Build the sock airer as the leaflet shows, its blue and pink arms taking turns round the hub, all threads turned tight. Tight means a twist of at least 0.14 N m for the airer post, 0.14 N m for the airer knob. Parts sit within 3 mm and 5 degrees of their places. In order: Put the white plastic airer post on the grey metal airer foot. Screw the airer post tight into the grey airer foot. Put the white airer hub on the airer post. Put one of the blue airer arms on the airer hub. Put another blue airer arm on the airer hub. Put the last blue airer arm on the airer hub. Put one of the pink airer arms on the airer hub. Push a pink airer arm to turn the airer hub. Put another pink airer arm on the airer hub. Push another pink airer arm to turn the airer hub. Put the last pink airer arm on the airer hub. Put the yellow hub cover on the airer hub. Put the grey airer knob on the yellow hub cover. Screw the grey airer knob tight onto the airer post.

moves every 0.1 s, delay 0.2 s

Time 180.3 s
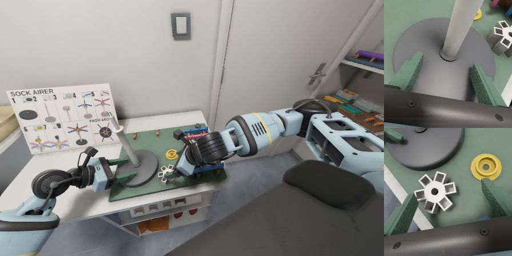C542 R476614317439577521532499595094e583560324 L436618319562556555567500425070e390608215 E474543

hold
R491498494500500502500
R483496488501499504500
R483501488501498504500
R488507492
R494507497500500501500
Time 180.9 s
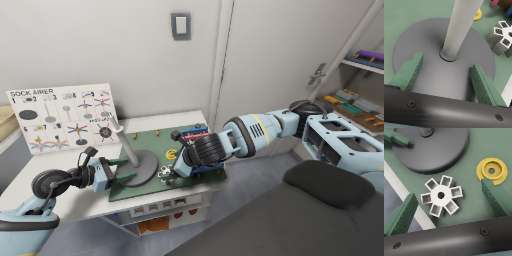C542 R472613314436574521531500595094e579563325 L436618319562556555567500425070e390608215 E474543

R498503499500500501500
Re500497501
hold
hold
hold
